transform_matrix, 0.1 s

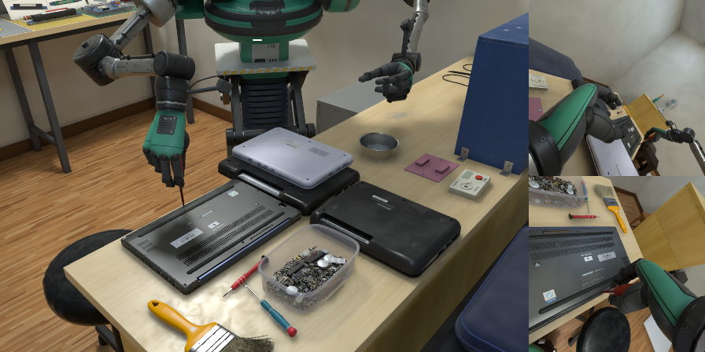R 530 -234 88, -17 -1 -99, 96 -24 -16, 9, tips 15 33 124, 23 59 125, 5 56 125, -10 43 56, -22 42 51. L 363 211 207, 37 -93 -2, -93 -36 -3, 42, tips 15 -18 124, 23 -75 126, 6 -75 125, -10 -40 66, -21 -39 60. Base. Camera 1373 -137 584, -85 8 -51, 11 99 -2
right matrix: 0.231 0.959 -0.165 0.530 0.972 -0.236 -0.012 -0.234 -0.051 -0.158 -0.986 0.088; gripper: 0.009; thumb: 0.015 0.033 0.124; index: 0.023 0.059 0.125; middle: 0.005 0.056 0.125; ring: -0.010 0.043 0.056; little: -0.022 0.042 0.051
left matrix: -0.023 -0.931 0.365 0.363 -0.031 -0.365 -0.931 0.211 0.999 -0.033 -0.021 0.207; gripper: 0.042; thumb: 0.015 -0.018 0.124; index: 0.023 -0.075 0.126; middle: 0.006 -0.075 0.125; ring: -0.010 -0.040 0.066; little: -0.021 -0.039 0.060
base: 0.000 0.000 0.000

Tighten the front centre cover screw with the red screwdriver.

right matrix: 0.551 0.817 -0.170 0.529 0.833 -0.552 0.046 -0.233 -0.056 -0.167 -0.984 0.085; gripper: 0.001; thumb: 0.016 0.049 0.119; index: 0.022 0.049 0.122; middle: 0.006 0.053 0.124; ring: -0.010 0.044 0.056; little: -0.021 0.042 0.050
left matrix: -0.022 -0.931 0.365 0.363 -0.031 -0.364 -0.931 0.211 0.999 -0.032 -0.021 0.207; thumb: 0.015 -0.018 0.125; ring: -0.010 -0.041 0.066
